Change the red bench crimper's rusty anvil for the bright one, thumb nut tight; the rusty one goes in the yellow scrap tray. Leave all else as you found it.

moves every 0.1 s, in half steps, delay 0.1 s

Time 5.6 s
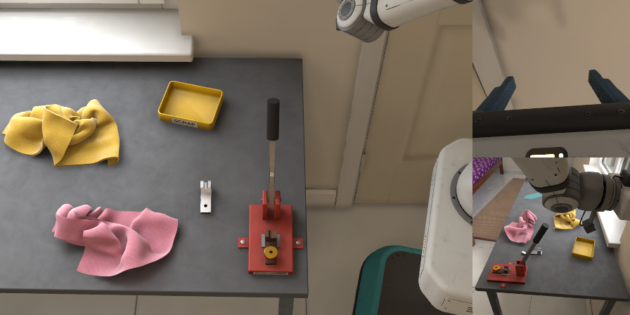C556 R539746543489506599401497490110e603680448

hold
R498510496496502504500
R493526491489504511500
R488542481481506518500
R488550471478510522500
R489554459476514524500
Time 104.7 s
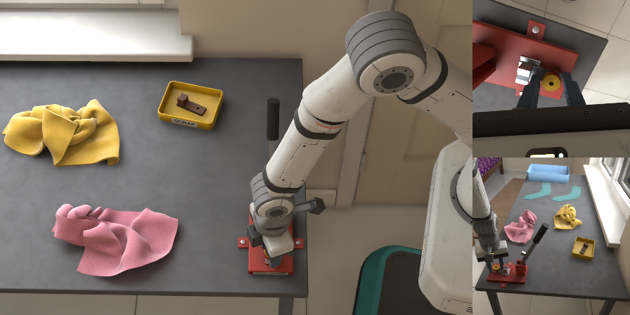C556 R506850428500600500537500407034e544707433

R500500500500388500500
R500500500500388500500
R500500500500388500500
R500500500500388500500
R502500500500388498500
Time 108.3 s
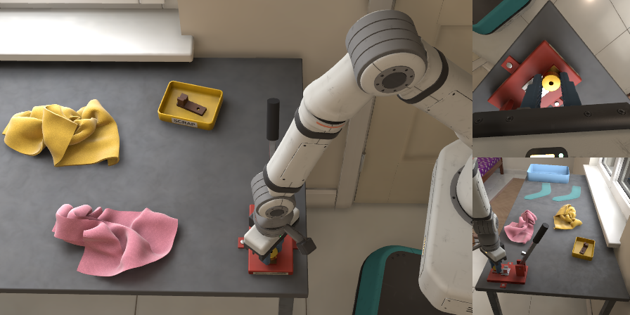C556 R506850428500600500422500437026e544707433

R500500502500612500500
R500500502500612500500
R500500502500612500500
R500500502500612500500
R500500502500614500500
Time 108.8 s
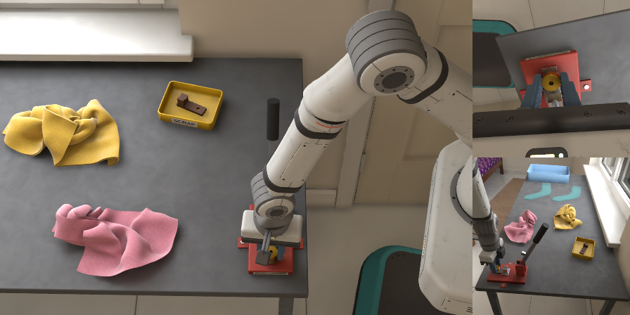C556 R506850428500600500405500532026e544707433

R500500500500614500500
R500500500500612500500
R500500500500612500500
R500500500500612500500
R500500500500612500500
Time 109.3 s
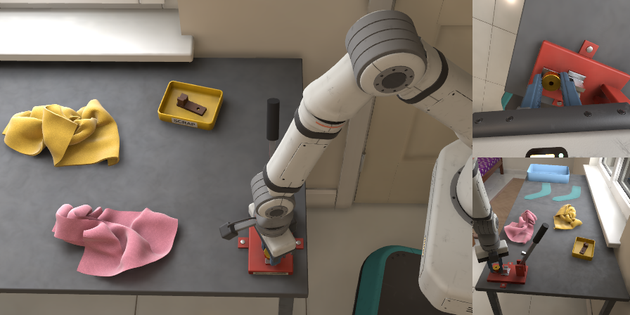C556 R506850428500600500476500597026e544707433

R500500500500612500500
R500500500500612500500
R500502500500612500500
R500502500500612500500
R500502500500614500500
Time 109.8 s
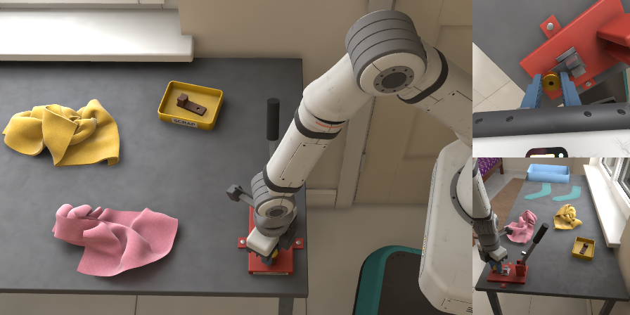C556 R506850428500600500569500572026e544707433

R500502500500614500500
R500502500500612500500
R500502500500612500500
R500502500500612500500
R500502500500612500500
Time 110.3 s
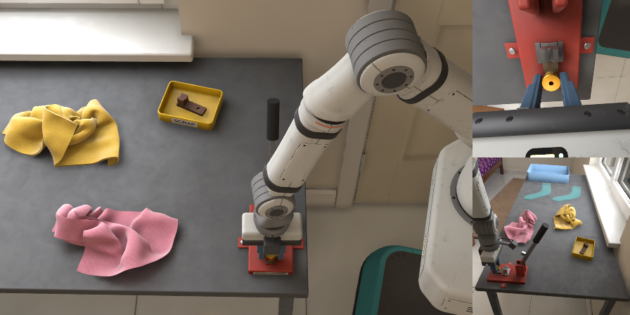C556 R506850428500600500598500480026e544707433

R500502500500612500500
R500502500500612500500
R500502500500604500510
R500502500500568500508
hold
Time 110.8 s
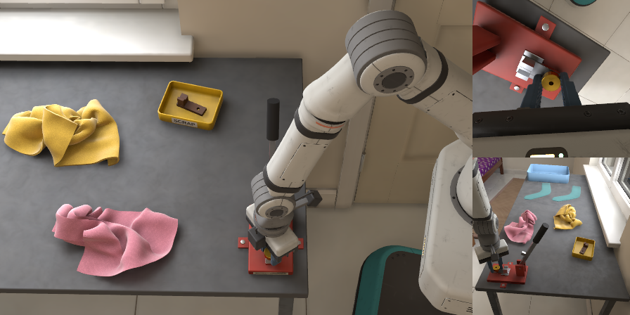C556 R506851428500600500540500408033e544707433

R500500500500504500500
hold
hold
R502498502500456500500
R502498502500410500500
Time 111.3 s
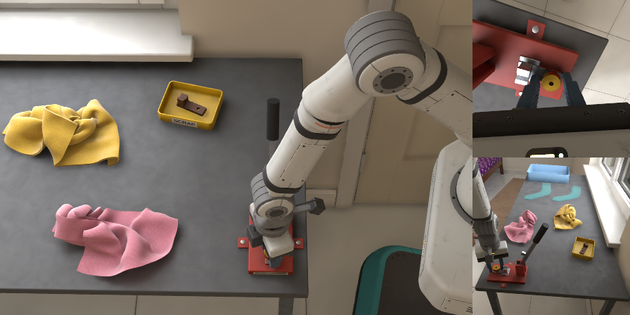C556 R506851428500600500553500415034e544707433

R500500500500388500500
R500500500500388500500
R500500500500388500500
R500498500500388500500
R500500500500388500500
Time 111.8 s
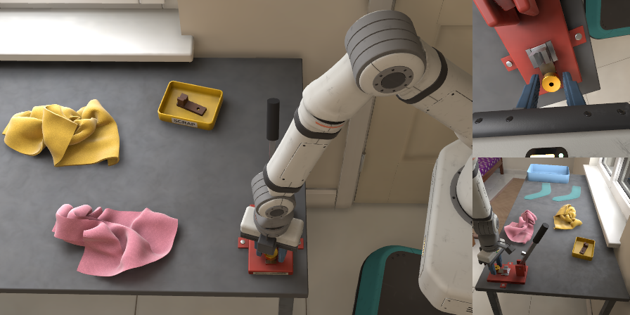C556 R506851428500600500599500490034e544707433

R500500500500388500500
R502500500500388500500
R500500500500388500500
R500500500500388500500
R500500500500388500500
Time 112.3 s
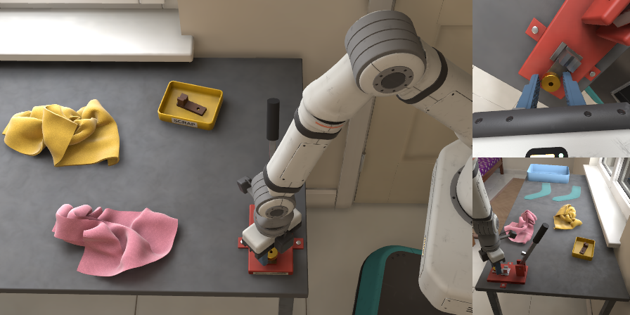C556 R506851428500600500562500579034e544707433

R500498500500388500500
R500498500500388500500
R500500500500388500500
R500500500500388500500
R500500500500388500500
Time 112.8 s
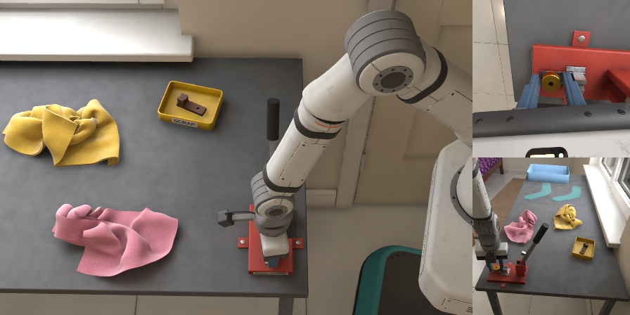C556 R506851428500600500467500594034e544707434

R500500500500388500500
R500500500500386500500
R500500500500386500500
R500500500500388502500
R500500500500388502500
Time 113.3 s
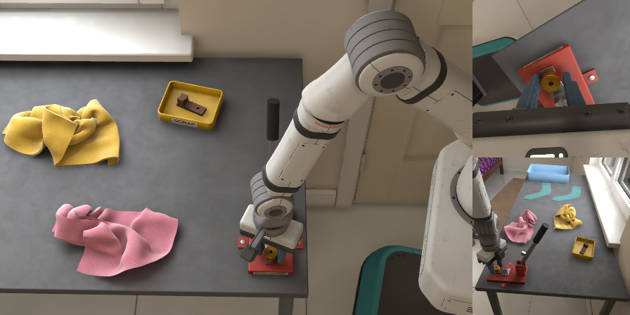C556 R506851428500600500402500522034e544707433

R500498500500388500500
R502498500500388500500
R500500500500388500500
R500500500500396500500
R500500500500432500500
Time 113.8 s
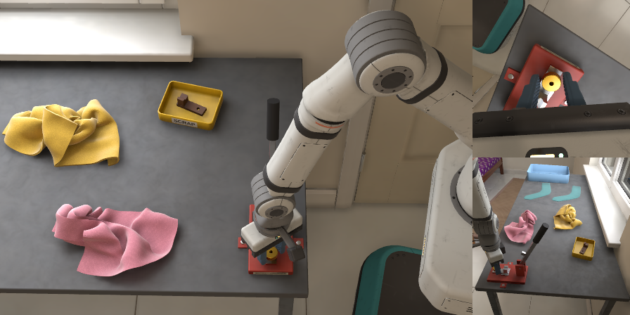C556 R506851428500600500428500431034e544707433

hold
hold
R500500500500500500466
hold
hold
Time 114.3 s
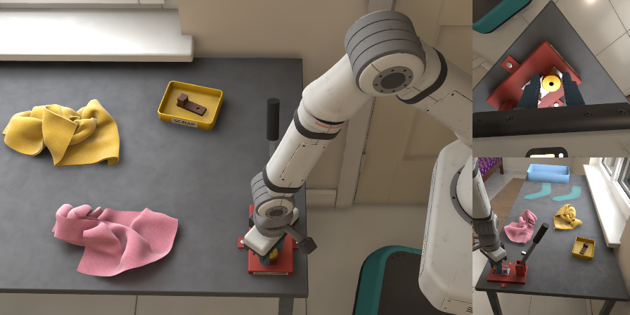C556 R506851428500600500437500422027e544707433

hold
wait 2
R500500500500544500500
R500500502500586500500
R500500502500606500500
R500500502500606500500
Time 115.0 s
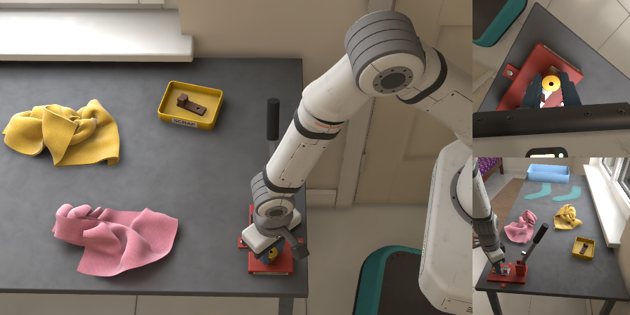C556 R506851428500600500412500452027e544707433

R500500502500608500500
R500500502500608500500
R500500502500608500500
R500500502500608500500
R500500502500608500500
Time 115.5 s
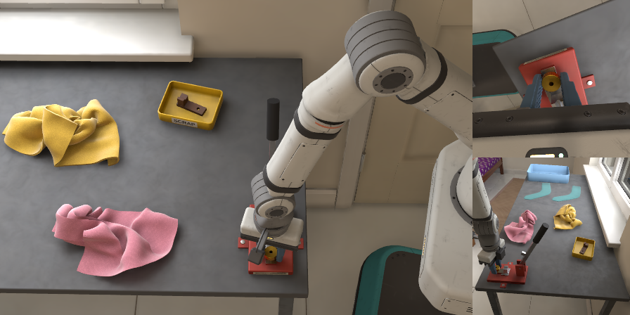C556 R506851428500600500411500545027e544707433

R500500502500606500500
R500500502500606500500
R500500502500608500500
R500500500500608500500
R500500500500608500500
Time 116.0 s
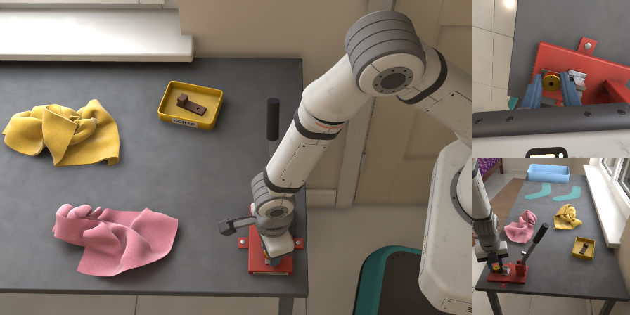C556 R506851428500600500485500599027e544707433

R500500500500608500500
R500500500500608500500
R500500500500606500500
R500500500500606500500
R500500500500608500500
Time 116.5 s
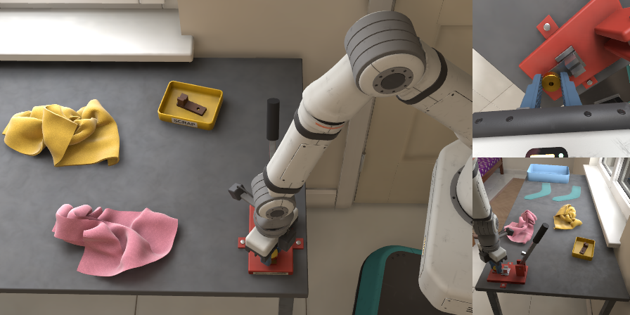C556 R506851428500600500573500569027e544707433

R500500500500604500500
R500500502500588500500
R500500502500572500500
R500500502500564500500
R500500502500564500500
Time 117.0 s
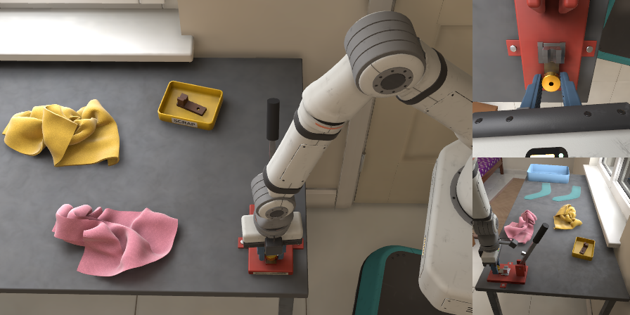C556 R506851428500600500600500497027e544707433

R500500500500564500500
R500500500500558500500
R500500500500538500500
hold
hold
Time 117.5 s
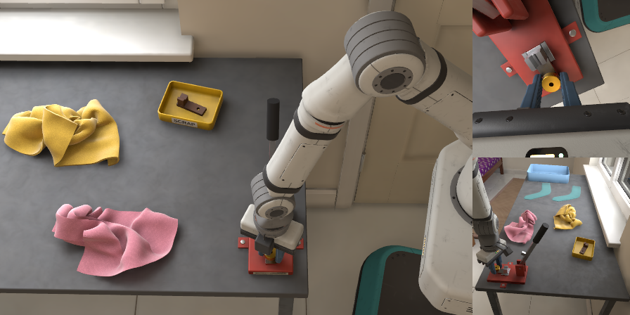C556 R506851428500600500589500455026e544708433

hold
R500500500500506500500
R500500500500514500500
R500500500500534500500
R500500500500550500500
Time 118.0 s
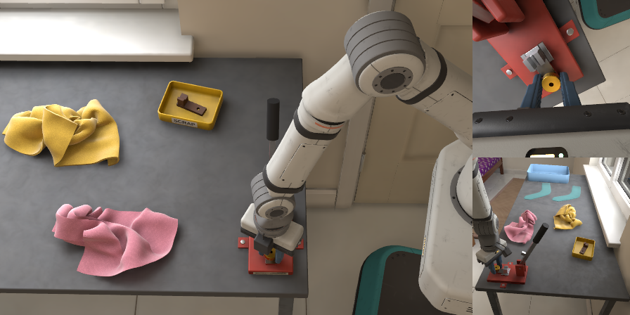C556 R506851428500600500584500446026e544708433

R500500500500538500500
R500500500500518500500
hold
hold
R500500500500502500519
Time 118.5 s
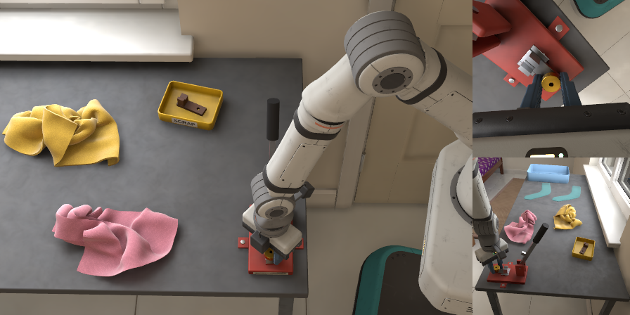C556 R506851428500600500574500433026e544708433

hold
hold
hold
hold
hold
R500470500
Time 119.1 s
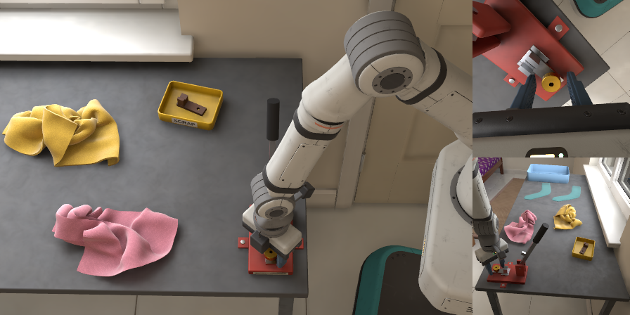C556 R506851428500600500574500432046e544708433

R498438500500498502500
R496414498498488506503
R496412498497478512513
R494430498497472516500
R496452498500468520506
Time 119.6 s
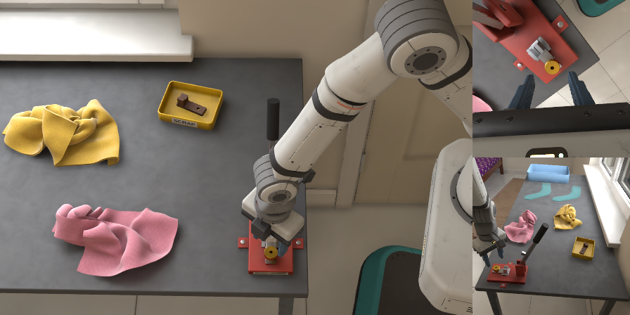C556 R505834428494600498580504440058e559695436

R496470498502468520500
R496476500504468520500
R496478502503474518500
R498480500503482514500
R500486500503490508500
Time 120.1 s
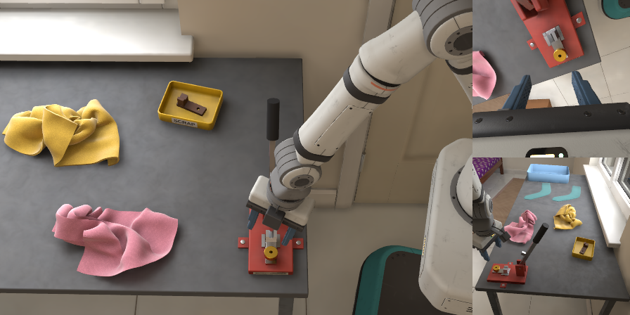C556 R504826428478597497591520463060e567691437

hold
hold
hold
hold
hold
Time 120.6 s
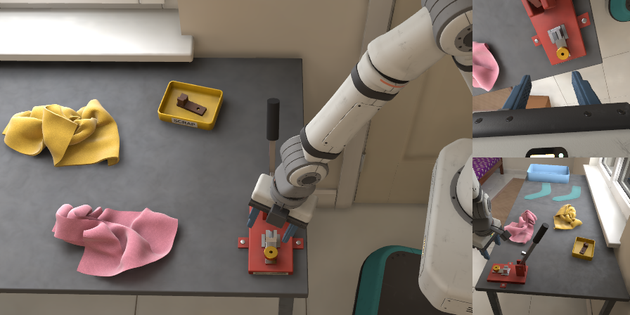C556 R504825428476597497592522466060e568690437

hold
hold
hold
hold
hold
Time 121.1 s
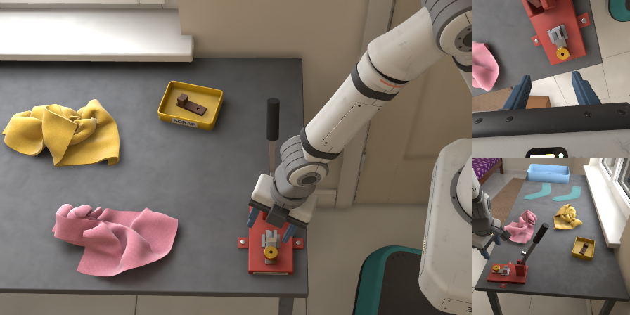C556 R504825428476597497592522466060e568690437

hold
hold
hold
hold
hold
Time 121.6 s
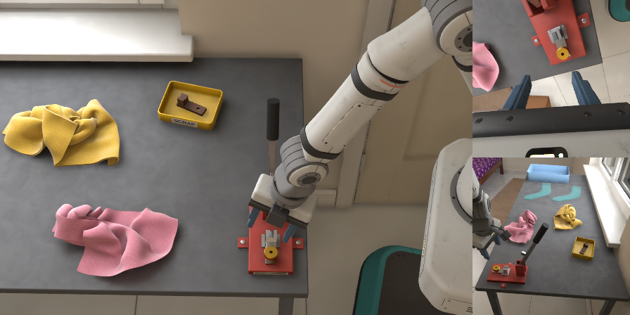C556 R504825428476597497592522466060e568690437

done
